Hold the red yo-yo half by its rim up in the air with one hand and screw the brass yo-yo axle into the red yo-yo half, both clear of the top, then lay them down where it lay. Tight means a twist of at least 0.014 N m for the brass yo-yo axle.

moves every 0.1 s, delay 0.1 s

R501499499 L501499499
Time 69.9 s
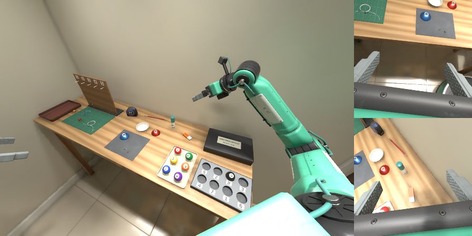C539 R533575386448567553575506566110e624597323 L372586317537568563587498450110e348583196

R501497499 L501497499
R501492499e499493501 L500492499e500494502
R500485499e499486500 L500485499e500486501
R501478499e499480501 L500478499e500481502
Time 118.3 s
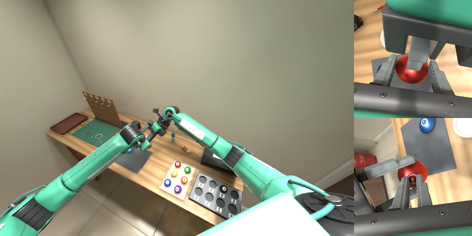C540 R461638368437573476525549584013e571622331 L460641368504585552567537435054e393615276

R500499499534460513500
R500500499521476508500
R500499499508491503487
hold
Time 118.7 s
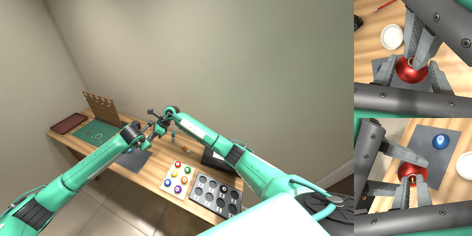C540 R461638368436573476485519597004e572621332 L460641368504585552567537435054e393615275

hold
hold
R500498499498503499500
R500498499485518494500
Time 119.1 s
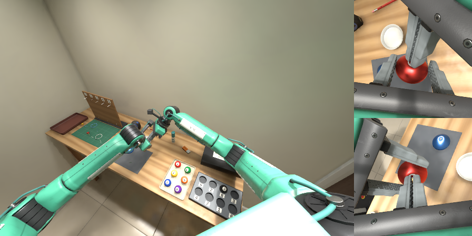C540 R461638368436573476485520597003e572621332 L460641368504585552567537435054e393615275

R500499499471534490500
R500499499465541488500e492507495
R500499499463543486500
R500499499463542486500
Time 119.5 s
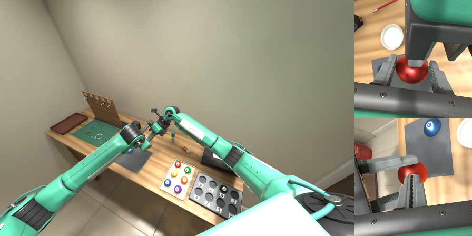C540 R461638368436573476543560567003e570623330 L460641368504585553567537435054e393615275

R500499499464542487500
R500499499464543486500
R500499499463543486500e490507495
R500499499463543487500
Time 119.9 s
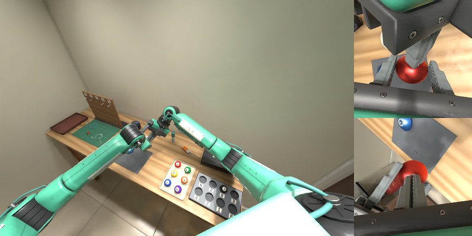C540 R461638368436573476575566501003e568625329 L460641368504585553567537435054e393615275

R500499499464543486500
R500499499464542486500
R500499499463542487500e488507494
R500499499463543487500
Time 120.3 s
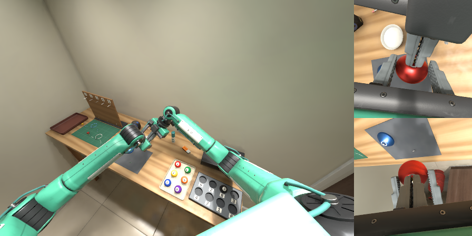C540 R461638368436573476555522420003e564629325 L460641368504585552567537435054e393615276

R500499499463542486500
R501499499463542486500
R501499499466540487510e487507493
R501499499479525492500
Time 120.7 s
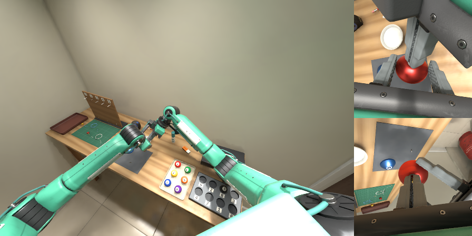C540 R461638368436573476496466406003e559632322 L460641368504585552567537435054e394615276

R500499499493508497500
hold
hold
hold
R500499499515482506500
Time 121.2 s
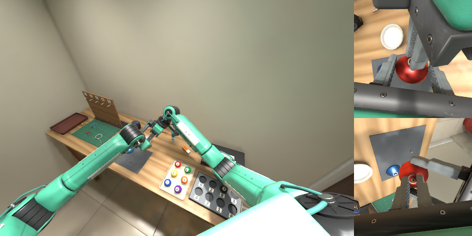C540 R461638368436573476488460409013e558632322 L460641368504585552567537435054e393615276

R500499499531464512500
R501498499537458514500
R501498499537458514500
R500499499536458513500e506493506
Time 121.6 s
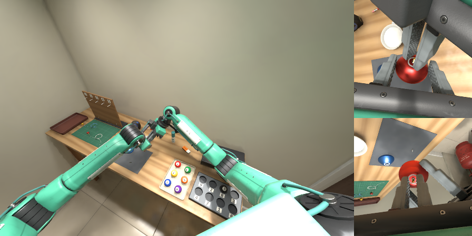C540 R461637368436573476539504408013e563629325 L460641368504585552567537435054e393615276

R500499498537457513500
R500499499537458514500
R500499499537458514500
R500499499537457514500
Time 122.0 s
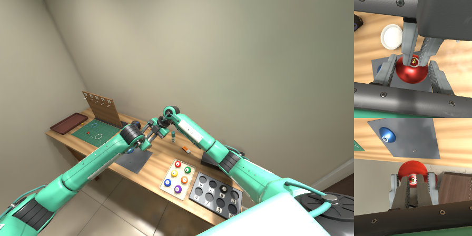C540 R461638368436573476576554464013e567626328 L460641368504585552567537435054e394615276

R500499499537457514500
R500499499537458513500e503495504
R500499499537457514500
R500499498537457514500
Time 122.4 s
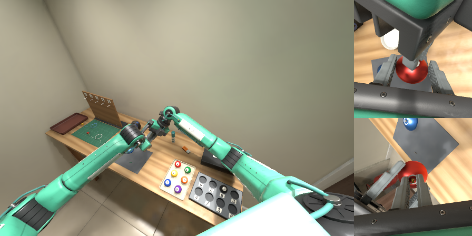C540 R461638368436573476559566546013e569623330 L460641368504585552567537435054e393615275

R501499499537458514500
R500499499537458514500
R500499499534461512500
R500499499521475508500
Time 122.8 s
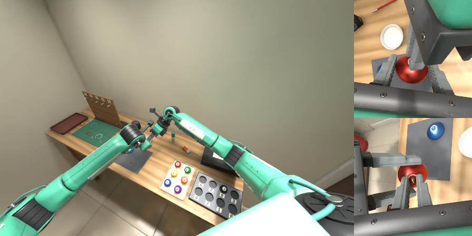C540 R461638368436573476500531595013e572620332 L460641368504585552567537435054e393615275

R500498499507491503487
hold
hold
hold
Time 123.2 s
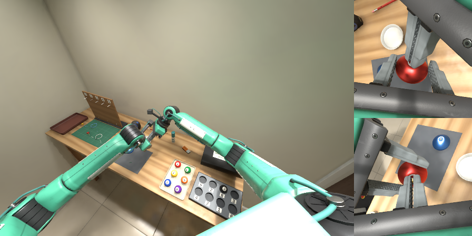C540 R461638368436573476485519597003e572620332 L460641368504585552567537435054e393615275

R500499499498503499500
R500499499485518494500e495505497
R500499499471534489500
R500499499465541487500
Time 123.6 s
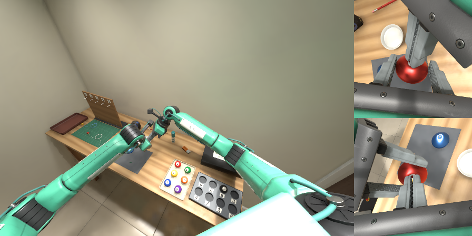C540 R461638368437573476497529596003e571621332 L460641368504585552567537435054e393615276

R500499499464542487500
R500499499463543487500
R500499499464543486500e491507494
R500499499464543486500
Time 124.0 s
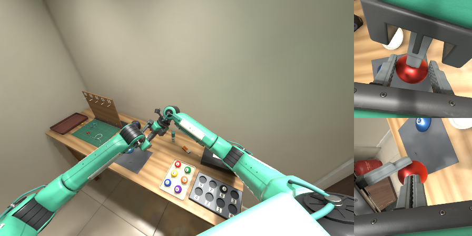C540 R461637368436573476561567542003e569624329 L460641368504585552567537435054e393615276

R500499498463543486500
R500499499463542487500
R500499499463543487500
R500499499464542486500
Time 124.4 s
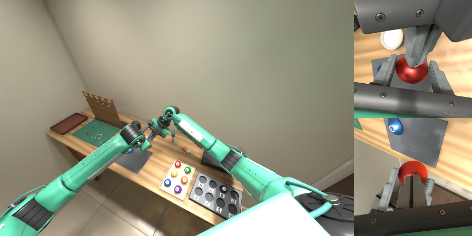C540 R461638368436573476575552459003e566627327 L460641368504585553567537435054e393615275

R500499499464542486500e488507494
R500499499463543487500
R500499499463542487500
R500499499463542486500
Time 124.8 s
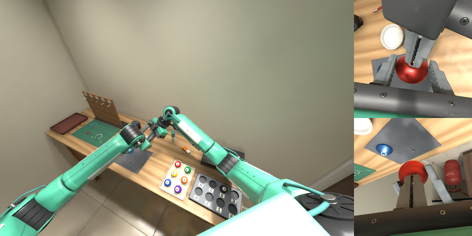C540 R461638368436573476536501407003e562630324 L460641368504585553567537435054e394615276

R500499499465540487510
R500499499479525492500e490505494
R500499499493509497500
R500499498
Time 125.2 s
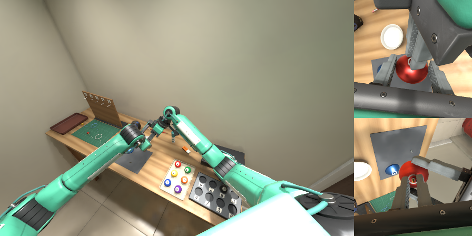C540 R461638368436573476489461409013e559632322 L460641368504585552567537435054e394615275

hold
hold
R500499499516482506500
R500499499531464512500
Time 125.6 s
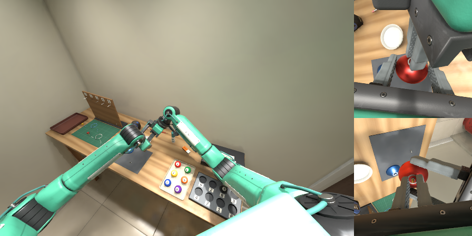C540 R461638368436573476491462408013e558632322 L460641368504585552567537435054e394615275

R501499499536458513500
R500498499537458513500
R500499499537457514500
R500499499537457514500e506494506
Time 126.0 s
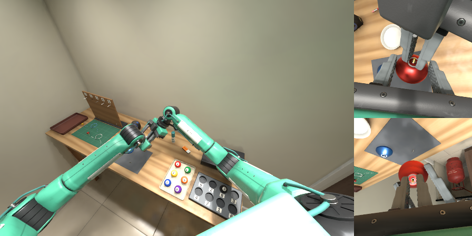C540 R461638368436573476559525423013e565628326 L460641368504585552567537435054e393615275

R500499499537458514500
R500499498537458514500
R501499499537458513500
R500499499537457513500
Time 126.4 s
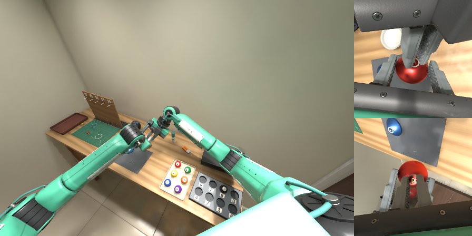C540 R461638368436573476576565495013e568625329 L460641368504585552567537435054e393615276

R500499499537457514500e502494505
R500499499537457514500
R500498499537458514500
R500498499537457514500
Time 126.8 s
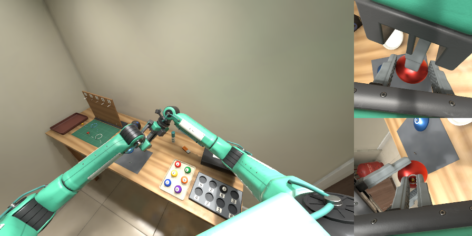C540 R461638368436573476540558571013e570622331 L460641368504585552567537435054e394615275

R501499499537457513500
R501500499535461513500e501497503
R500499499521476508500
R500499499508491503487
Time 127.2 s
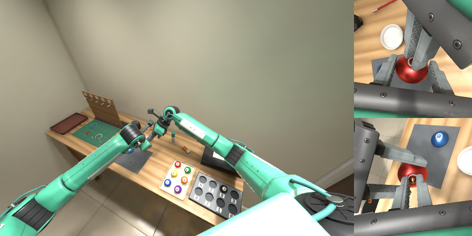C540 R461638368436573476486520597013e572621332 L460641368504585552567537435054e393615275

hold
hold
hold
R500499499497503499500
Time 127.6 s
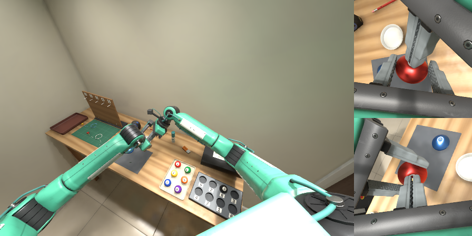C540 R461638368436573476485518597002e572621332 L460641368504585552567537435054e393615276

R500499498484518494500
R500499498471534489500
R500499499465541487500
R499499499464541487500e491506496
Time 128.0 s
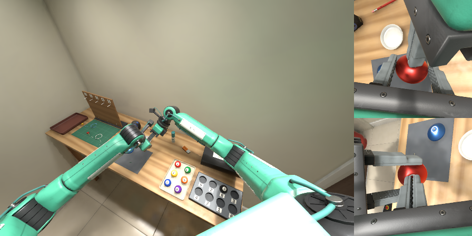C540 R461638368436573476521546586002e571621331 L460641368504585552567537435054e393615275

R500499499463543486500
R500499499463543486500
R500499499464542487500
R500499498463543487500e490507494
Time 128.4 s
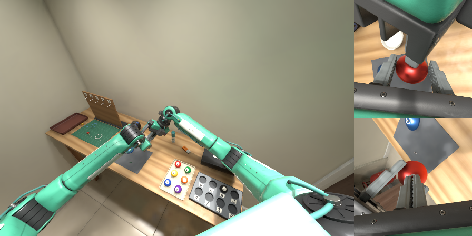C540 R461638368436573476573567512002e568624329 L460641368504585553567537435054e393615276

R500499498463543486500
R500499499463542486500
R500499499463542487500
R500499499463543486500e489508494
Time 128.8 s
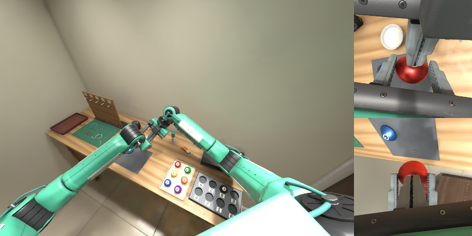C540 R461638368436573476566535433002e565628326 L460641368504585553567537435054e394615275

R500499499464542486500
R499499499464542486500
R500499499464542487500
R500499498465540488510
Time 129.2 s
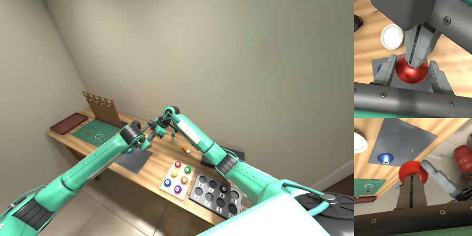C540 R461638368437573476520486403002e562630324 L460641368504585552567537435054e394615276

R500499498478526492500
R500499499
R500499499499501499500
hold
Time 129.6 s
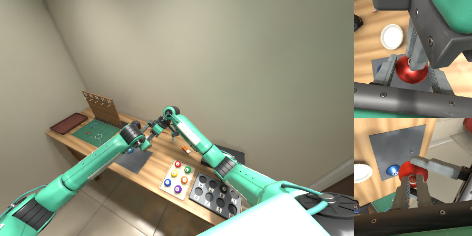C540 R461638368436573476488460409012e560632322 L460641368504585552567537435054e393615276

hold
R500499499516482506500e501498502
R500499499531464512500
R500499499536458514500
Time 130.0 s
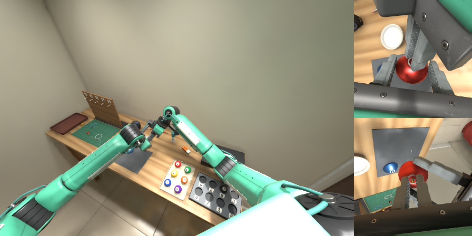C540 R461638368436573476516482403012e561631324 L460641368504585552567537435054e394615276

R501499499536458513500
R501499499538457514500
R500499499537458514500
R500499499537458514500e504494505
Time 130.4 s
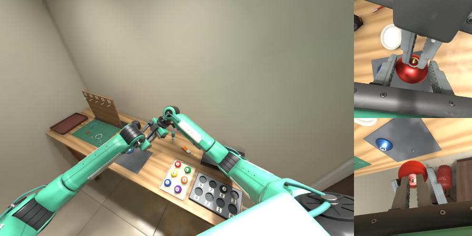C540 R461638368436573476564532430012e565628326 L460641368504585552567537435054e393615275

R500499499537458513500
R500499499537457513500
R500498499537457514500
R500499499537457514500
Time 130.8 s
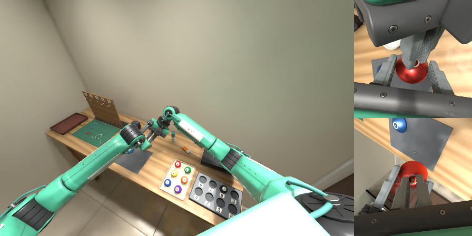C540 R461638368436573476572568517012e568624329 L460641368504585552567537435054e394615275

R501499499537458514500e503496504
R501498499537457514500
R500499499537457514500
R500499499537458514500
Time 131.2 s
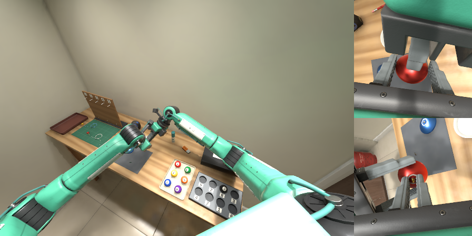C540 R461638368436573476532554578012e570622331 L460641368504585552567537435054e393615276

R500500499534461512500
R500499499522475508500
R500498499508491503488
R500499498
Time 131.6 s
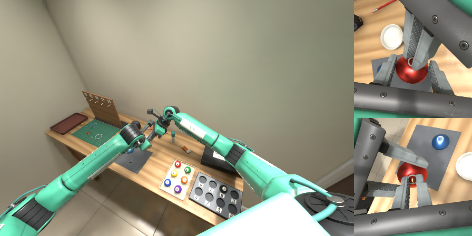C540 R461638368436573476485518597009e572620332 L460641368504585552567537435054e393615276

hold
hold
R500499499497503499500
R500499499484518494500
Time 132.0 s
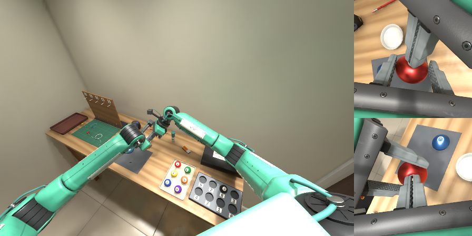C540 R461638368436573476486519597002e572620332 L460641368504585552567537435054e393615276

R500499499471534489500e493506496
R500499499465541487500
R500499498464542487500
R500499499463542487500
